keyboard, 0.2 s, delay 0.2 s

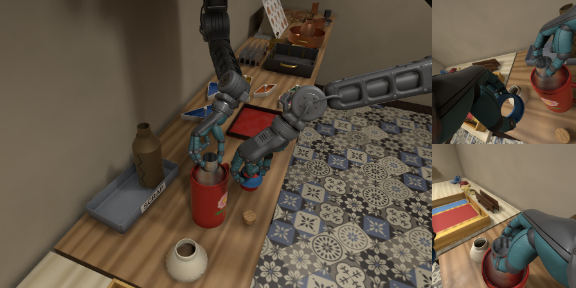R -2 561 622, 17 82 -55, -96 1 -27, 34, tips 15 22 124, 24 70 126, 6 72 125, -10 43 55. L 99 517 526, 0 100 0, 95 0 31, 44, tips 15 -15 124, 24 -75 125, 6 -74 125, -10 -43 56. Base. Camera 802, 2 63 78, 100 -3 0

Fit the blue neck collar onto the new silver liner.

R> z62 thumb -1 -42 -13 index -1 37 -14 middle -1 38 -10 ring -2 52 41 L> x15
